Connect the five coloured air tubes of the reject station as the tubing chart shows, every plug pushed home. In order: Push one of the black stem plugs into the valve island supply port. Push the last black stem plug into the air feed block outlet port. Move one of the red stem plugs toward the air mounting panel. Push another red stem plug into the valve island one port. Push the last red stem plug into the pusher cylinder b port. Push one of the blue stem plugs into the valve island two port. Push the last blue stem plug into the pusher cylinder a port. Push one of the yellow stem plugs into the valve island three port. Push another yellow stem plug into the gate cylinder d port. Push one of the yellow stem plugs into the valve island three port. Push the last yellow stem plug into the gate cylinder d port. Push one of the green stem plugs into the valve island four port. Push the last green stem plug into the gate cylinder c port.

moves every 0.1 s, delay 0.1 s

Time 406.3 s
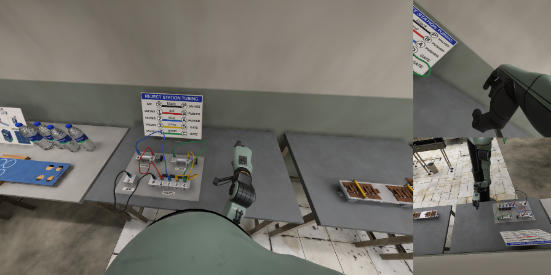C548 R541645354517580558519439577039t520517639i520596640m508552589r486549579e491666237 E485548

hold
R500501500
R500500500500500500500
hold
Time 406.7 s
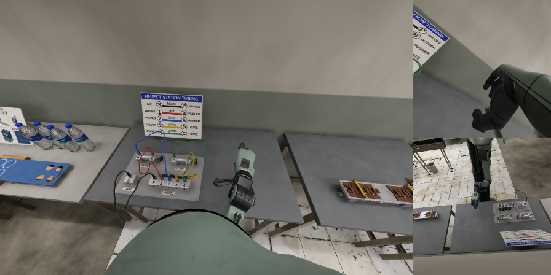C548 R543645352519579559524438575039t520517639i520596640m508552589r486549579e489665234 E485548

R500500500
hold
hold
hold
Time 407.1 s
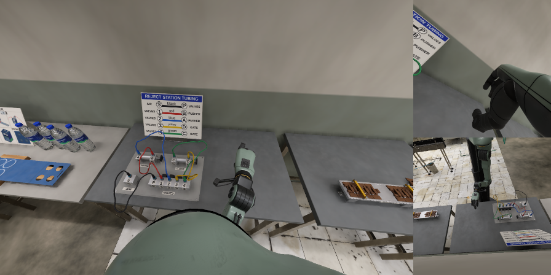C548 R544645352519579559524438575039t520517639i520596640m508552589r486549579e489665234 E485548

hold
hold
hold
hold
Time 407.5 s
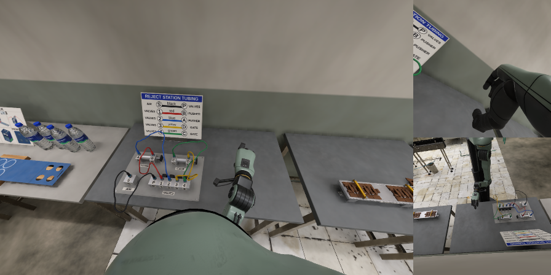C548 R544645352519579559524438575039t520517639i520596640m508552589r486549579e489665234 E485548

done
